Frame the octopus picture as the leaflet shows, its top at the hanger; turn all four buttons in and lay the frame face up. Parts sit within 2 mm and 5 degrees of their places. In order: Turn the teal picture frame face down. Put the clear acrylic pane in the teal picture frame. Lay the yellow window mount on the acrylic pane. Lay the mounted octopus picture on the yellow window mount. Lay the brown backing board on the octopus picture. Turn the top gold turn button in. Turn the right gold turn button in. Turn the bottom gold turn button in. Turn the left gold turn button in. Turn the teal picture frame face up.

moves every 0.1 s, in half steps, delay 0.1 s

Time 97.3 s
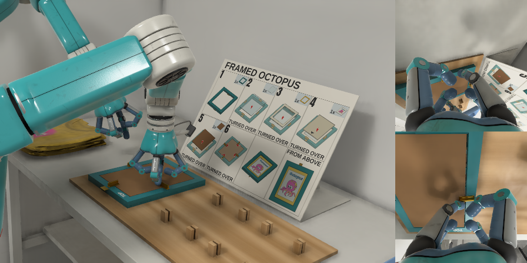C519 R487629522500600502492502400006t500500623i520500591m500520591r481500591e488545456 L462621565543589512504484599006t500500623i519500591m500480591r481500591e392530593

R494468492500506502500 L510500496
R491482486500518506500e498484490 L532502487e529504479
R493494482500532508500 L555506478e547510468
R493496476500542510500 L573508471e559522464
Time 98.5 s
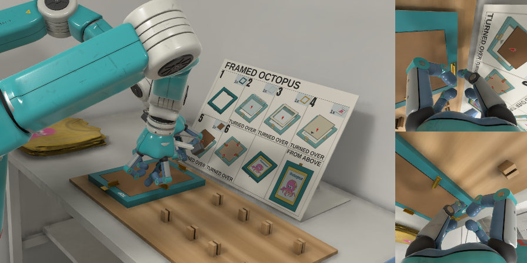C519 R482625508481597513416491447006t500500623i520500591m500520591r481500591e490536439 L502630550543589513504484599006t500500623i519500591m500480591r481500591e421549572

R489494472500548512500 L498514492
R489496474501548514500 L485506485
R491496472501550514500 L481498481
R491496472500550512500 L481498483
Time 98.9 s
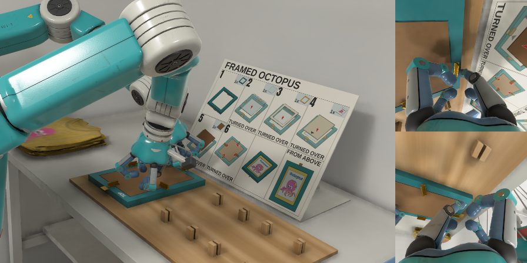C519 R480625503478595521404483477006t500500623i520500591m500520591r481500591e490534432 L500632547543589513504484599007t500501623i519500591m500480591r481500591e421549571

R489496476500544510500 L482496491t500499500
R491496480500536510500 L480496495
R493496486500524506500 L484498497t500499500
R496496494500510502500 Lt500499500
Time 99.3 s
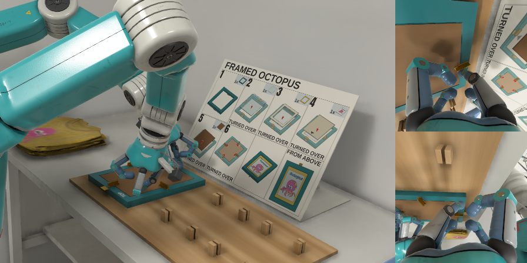C519 R478625499478594527403476504006t500500623i520500591m500520591r481500591e488531427 L497632545544589513504484599006t500500623i519500591m500480591r481500591e420547571

L496498500
R500498500500500500500
hold
hold
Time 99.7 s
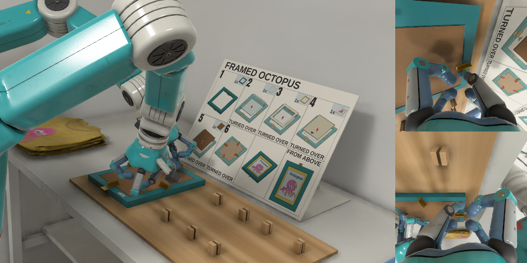C519 R478625499478594527403476505006t500500623i520500591m500520591r481500591e488530427 L497632546543589513504484599005t500499623i519500591m500480591r481500591e420547572

Lt500501500
hold
L496496500
L496494500
L498482498t500501500
L494472498498500502500
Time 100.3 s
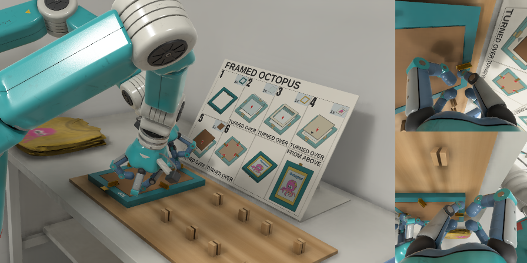C519 R478625499478594527403476504006t500500623i520500591m500520591r481500591e488530427 L496631546543589513504484599006t500500623i519500591m500480591r481500591e419546572

L462474509492500510500
L427484521485502519500
L409492528481504523500
L407498530481504523500e449490566
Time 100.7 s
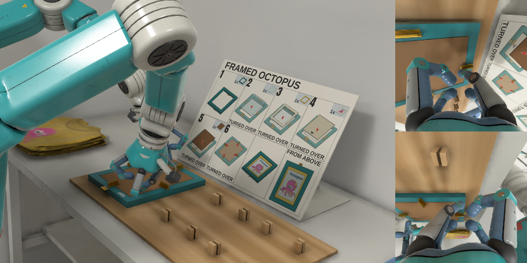C519 R478624499478594527403476504006t500500623i520500591m500520591r481500591e488530427 L483627549533594503507494600007t500500623i519500591m500480591r481500591e412543582

L413502527481502523500
L423508523485502521500
L454516512490502512500
L488518500
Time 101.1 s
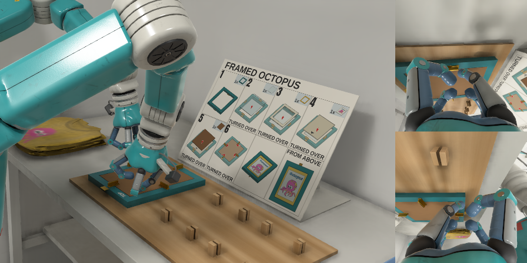C519 R478625499478594527403476504006t500500623i520500591m500520591r481500591e488530427 L467630554520598492508507599007t500500623i519500591m500480591r481500591e403543593

L508512490500500502500
L517504483
L517498481
L511496480
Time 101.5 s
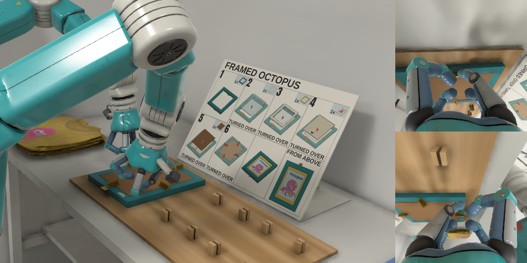C519 R478625499478594527403476504006t500500623i520500591m500520591r481500591e488530427 L470632551519598492508507599007t500501623i519500591m500480591r481500591e407545590

L503496478t500499500
L499496480
L499498486t500498500
hold
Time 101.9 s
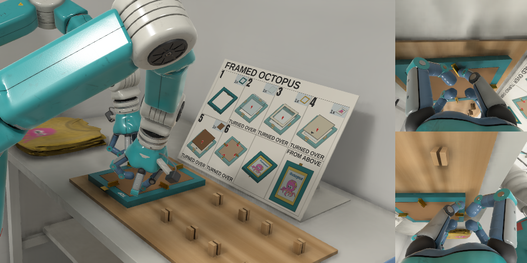C519 R478624499478594527403476504006t500500623i520500591m500520591r481500591e488530427 L471632547519598492508507599007t500501624i519500591m500480591r481500591e408545588

Lt500498499
hold
hold
L498496500
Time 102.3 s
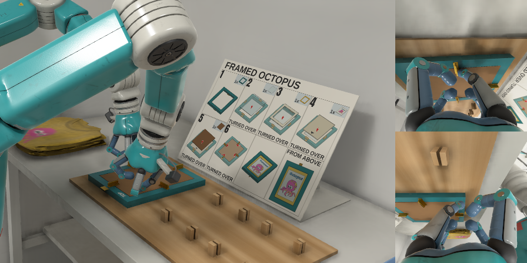C519 R478625499478594527403476504006t500500623i520500591m500520591r481500591e488530427 L471632547519598492508507599006t500500623i519500591m500480591r481500591e408545588

hold
L498496498
L496496496
hold
L498496498
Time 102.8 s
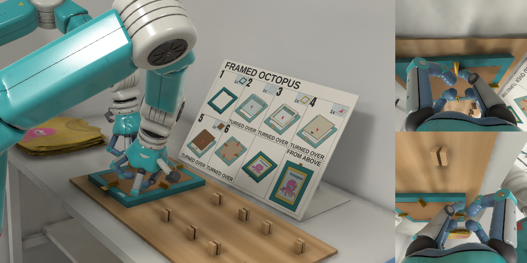C519 R478625499478594527403476504006t500500623i520500591m500520591r481500591e488530427 L470632547519598492508507599006t500500623i519500591m500480591r481500591e408545588

L500486500
L498476500
L476474493496500498500
L449480486490500498500
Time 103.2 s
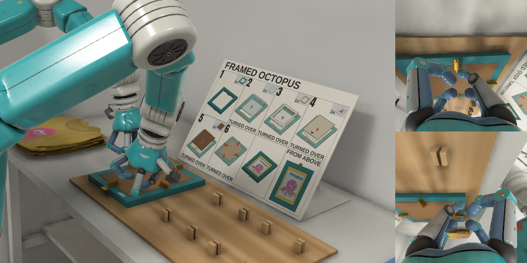C519 R478625499478594527403476504006t500500623i520500591m500520591r481500591e488530427 L467628546520598490508509599005t500499623i519500591m500480591r481500591e406542589

L433486481488502498500t500501500
L429492479486502497500
L425496477486500497500
L425496479486500499500
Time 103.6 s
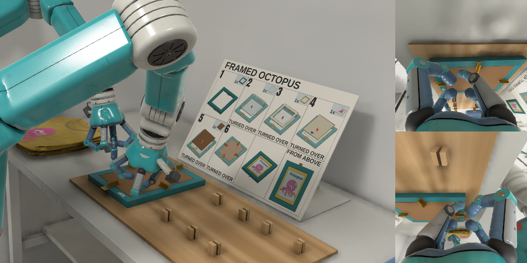C519 R478625499478594527403476504006t500500623i520500591m500520591r481500591e488530427 L451626541522595480509519598006t500500623i519500591m500480591r481500591e397539596

L437494480488502498500e467488517
L451494484492502498500
L472496489
L490498496498500500500
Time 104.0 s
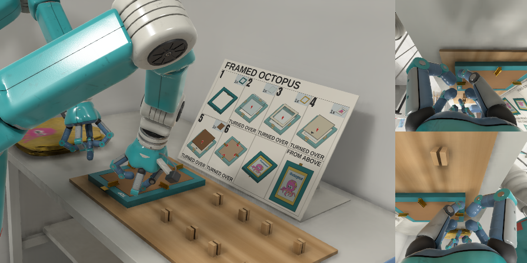C519 R478624499478594527403476504006t500500623i520500591m500520591r481500591e488530427 L443626538523594475510524597006t500500623i519500591m500480591r481500591e391537598

hold
hold
R500496506500486496500
R505496514500468492500
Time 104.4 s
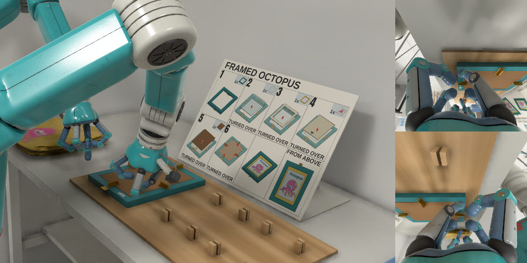C519 R479624500478594526402478497006t500500623i520500591m500520591r481500591e489531427 L443626538523594474510524597006t500500623i519500591m500480591r481500591e391537599

R507496522500454488500
R509496526499446486500
R509494528499444486500
R509494530499442486500
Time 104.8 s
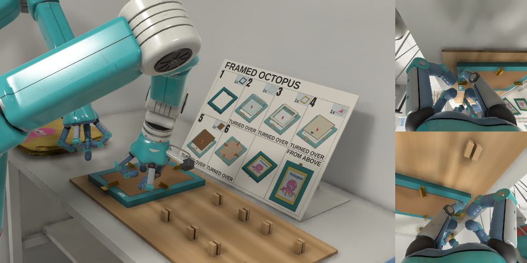C519 R481624506479597516410488458006t500500623i520500591m500520591r481500591e490535434 L443626538522594474510524597006t500500623i519500591m500480591r481500591e391537599

R507496530499442484500e498510542
R507496528499442484500e494508542
R509494528499442484500
R509494528499442484500
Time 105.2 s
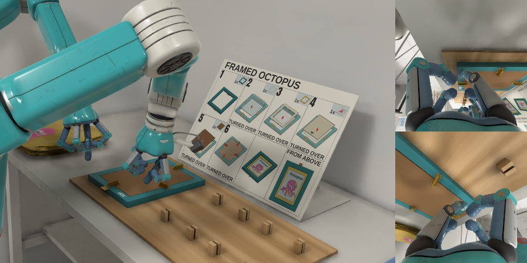C519 R483623512486599507436497424006t500500623i520500591m500520591r481500591e490537442 L443626538522594474510524597006t500500623i519500591m500480591r481500591e391537599

R507494528499442486500
R507496528499442486500
R509496528499442484500
R507498526499446484500
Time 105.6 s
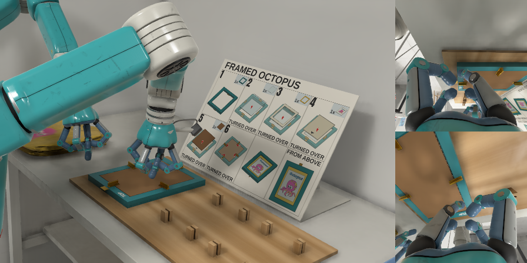C519 R485623518494600503469501405006t500500623i520500591m500520591r481500591e489540450 L443626538522594474510524597006t500500623i519500591m500480591r481500591e391537599

R505514520500458488500
R504530512500472494500
R502530506500486496500
R500522504
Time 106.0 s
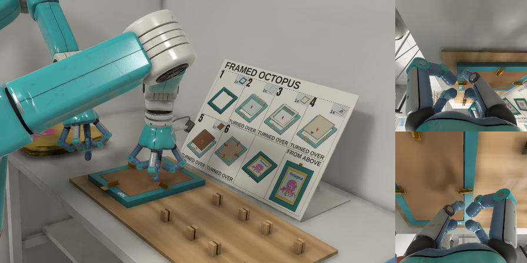C519 R486628521500600501492501400006t500500623i520500591m500520591r481500591e489544454 L443626538522594474510524597006t500500623i519500591m500480591r481500591e391537599

R502510506500500500500
R506502510
hold
hold
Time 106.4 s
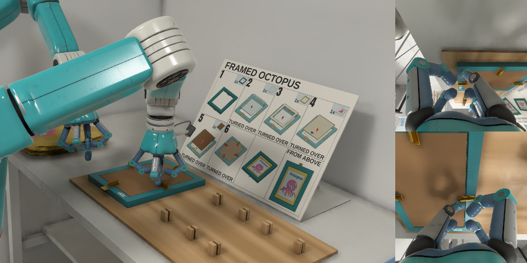C519 R487630522500600501492501400005t500501623i520500591m500520591r481500591e489546456 L443626538522594474510524597006t500500623i519500591m500480591r481500591e391537599

Rt500499500
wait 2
R500496502
R502496504
R500498502e496496504
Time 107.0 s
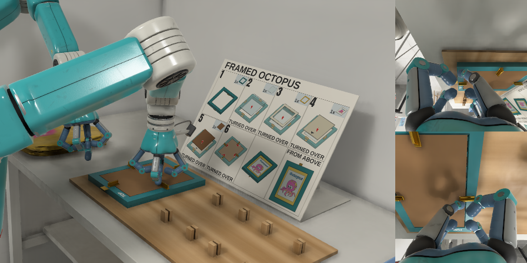C519 R487630523500600501492501400006t500500623i520500591m500520591r481500591e489546456 L443626538522594474510524597006t500500623i519500591m500480591r481500591e391537599

R498496500
R496480498
R494468494500502500500
R492474488500514504500
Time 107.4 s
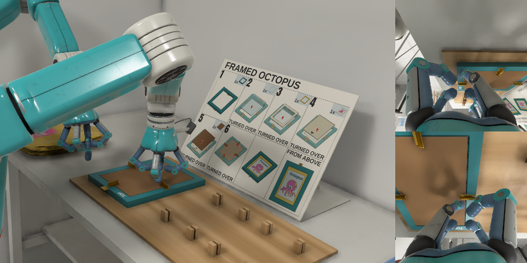C519 R487626522500600501490501400006t500500623i520500591m500520591r481500591e488543455 L443626538522594474510524597006t500500623i519500591m500480591r481500591e391537599

R491488484500530508500
R493494476500544510500
R491496472500552512500
R489496468503556514500
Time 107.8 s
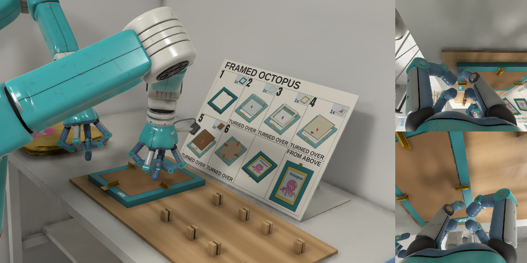C519 R485626517492600504457500410006t500500623i520500591m500520591r481500591e489541450 L443626538522594474510524597006t500500623i519500591m500480591r481500591e391537599

R489496468503556514500
R489496468501556514500
R487496470501556514500e503484466
R487496468501556514500e501482466
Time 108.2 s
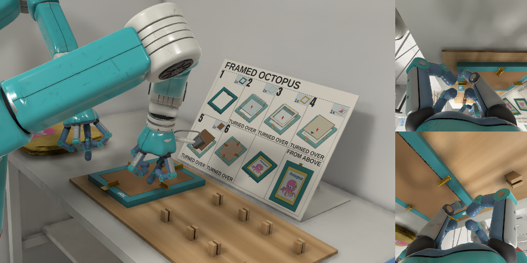C519 R483625512485598509427495432006t500500623i520500591m500520591r481500591e490538442 L443626538522594474510524597006t500500623i519500591m500480591r481500591e391537599

R489494468501556516500e501484462
R489496468501554516500
R489496468501556514500
R487494470501556514500
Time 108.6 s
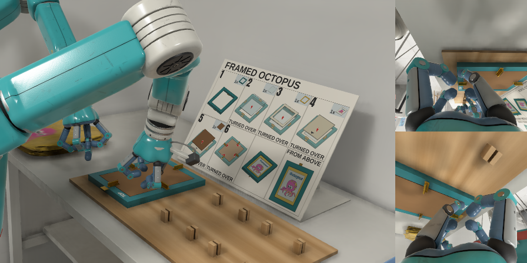C519 R480625505479596518406485468006t500500623i520500591m500520591r481500591e490534434 L443626538522594474510524597006t500500623i519500591m500480591r481500591e391537599

R487496470501554514500
R491496474500546512500
R491496480500536508500
R494496488500520504500
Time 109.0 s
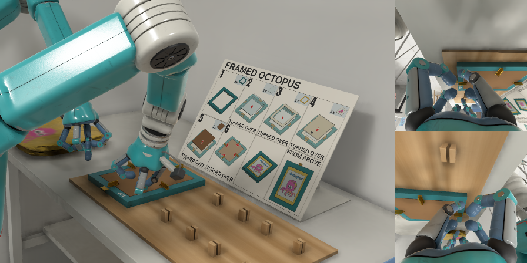C519 R478624500478594527403477502006t500500623i520500591m500520591r481500591e489531427 L443626538522594474510524597006t500500623i519500591m500480591r481500591e391537599

hold
hold
hold
R502506500 L500506498
R506514498 L500516496
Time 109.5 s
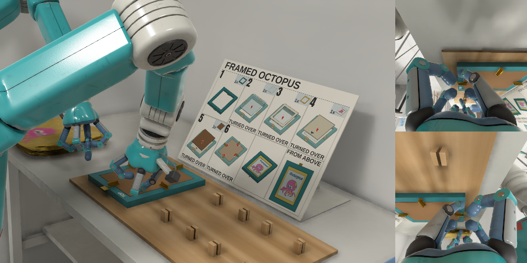C519 R478625499478594527403476505006t500500623i520500591m500520591r481500591e489531427 L443626538523594474510524597006t500500623i519500591m500480591r481500591e392537599

R504520500 L502522496
R498524502 L502526496
R494526502 L502526494
R494524504 L504524494
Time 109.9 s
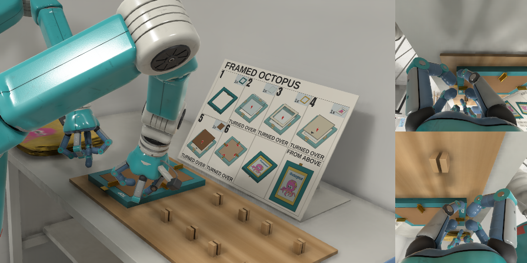C519 R479630500478594527403476504006t500500623i520500591m500520591r481500591e490533430 L444632537522594474510524597006t500500623i519500591m500480591r481500591e395540598

R492516504 L506516494
R492506506 L506506492
R488500510 L508500488
R487498515 L509498484
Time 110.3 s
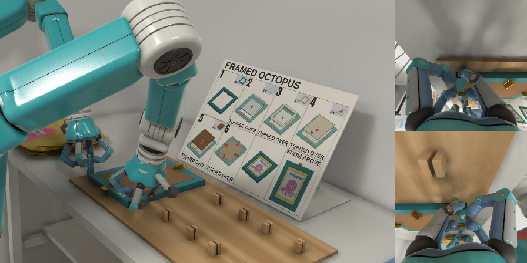C519 R478634501478594527403476505006t500500623i520500591m500520591r481500591e490534433 L445635536522594474510524597006t500500623i519500591m500480591r481500591e399542596

R490496510 L508498488
L506494492t500498500
R496488506t500503498 L506486494t500497499
R496474506t500504498 L506474496e494486496
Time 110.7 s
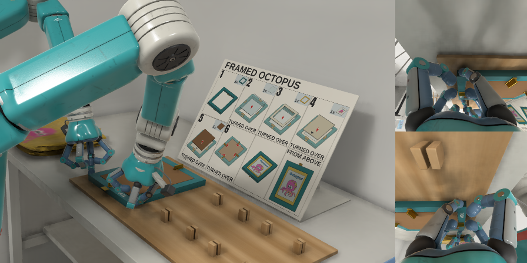C519 R476633502478594527403476505010t500496625i520500591m500520591r481500591e490534434 L446634534522594475510524597011t500504626i519500591m500480591r481500591e399542596

R494454504504500498500 L504456496502502496500t500494497e486470495
R492438502508500494500 L502438494504502492500t500493497e478460493
R492424500512498490500t500507497 L498422492509500486500t500492496
R492416498515498485500t500508496 L498412490513500481500t500491495
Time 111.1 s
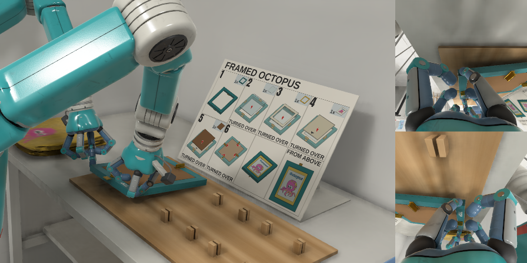C519 R476621502483594531402481504012t500494626i520500591m500520591r481500591e485526428 L446623534526594479511519598011t500505626i519500591m500480591r481500591e394533594

R490412498517500481500t500509495 L498408490515500479500
R488412500517500483500t500510495 L496408490513502481500t500490495
R490412500512500490500t500511494e476480447 L498408492508502488500t500490494
R494416502504498498500t500512494 L502414492t500489494
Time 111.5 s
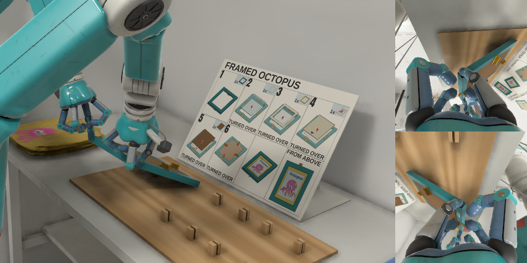C519 R476605502493592540400491503011t500495626i520500591m500520591r481500591e477517417 L445607534536592487513509599010t500504625i519500591m500480591r481500591e385522591

R500432506492498510500t500512493 L506430496490500508500t500489494
R498450508483500521500t500513492 L508446498481500519500t500489493
R498462510479500527500t500513492 L510460500475502523500
R498468510479498529500 L508466498475502523500
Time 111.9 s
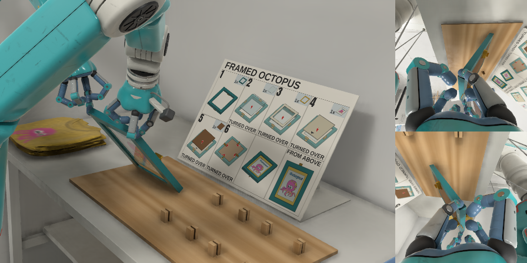C519 R476592502485594532402483504008t500498624i520500591m500520591r481500591e479519417 L445594534527594481510517598007t500501624i519500591m500480591r481500591e382524595

R496470508479498529500 L508468496475500523500
R494472508479498527500t500513492 L508472496475500525500
R496474510479498527500 L508474496475502525500
R496474510481498529500 L508474496475502523500t500490493
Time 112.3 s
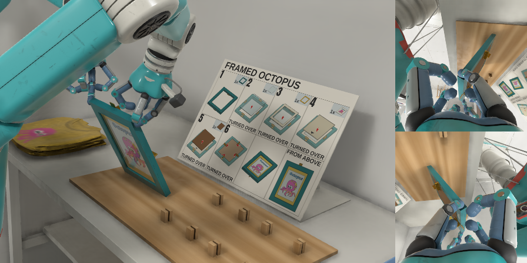C519 R477587502466593515407465508008t500499624i520500591m500520591r481500591e482522425 L446589535508593464505535593007t500501624i519500591m500480591r481500591e385530598

R494476508485500525500t500513492 L508476496479500519500e516516501
R492480508489500518500 L506482494483500515500
R490486506494500512500t500513491 L504486492
L504492494494500500500t500489493
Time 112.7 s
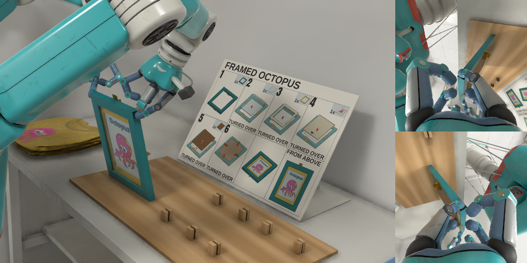C519 R477584502452588504413452514007t500499624i520500591m500520591r481500591e484525431 L446585535495588452499548588008t500501624i519500591m500480591r481500591e387533598

hold
R490494506502498502500 Lt500488493
R490494506 L504494492
Lt500488492
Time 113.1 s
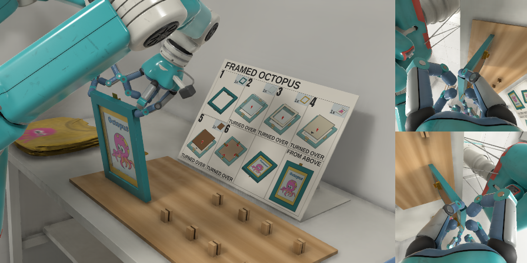C519 R477584502452588503413452514006t500500623i520500591m500520591r481500591e484525431 L446585535494587452499548588007t500501624i519500591m500480591r481500591e387534599

Lt500488492
R492498508 L508498496
R498500512 L514502501t500487492
R509498524 L526500511
